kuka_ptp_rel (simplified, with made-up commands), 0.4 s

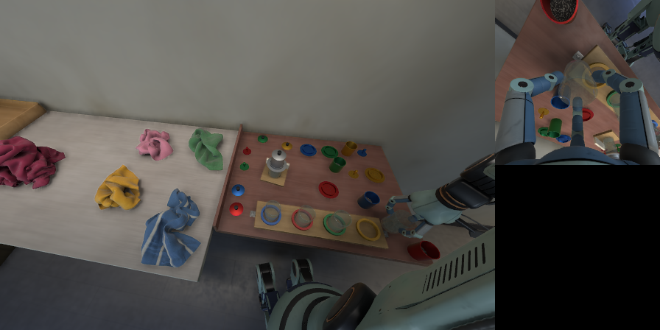R joints 58 4 128 13 43 -157, 175 -295 911, 0 0 -100, 0 100 0, 50, tips 0 -33 146, 30 17 146, -29 17 146. Torso joints 185. Base. Camera 51 203 1426, 60 -6 -80, -10 -100 0

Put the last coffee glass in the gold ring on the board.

PTP_REL {A1 -5.30, A2 -4.46, A3 6.86, A4 0.00, A5 -3.22, A6 4.86}
GRIP(36.0)
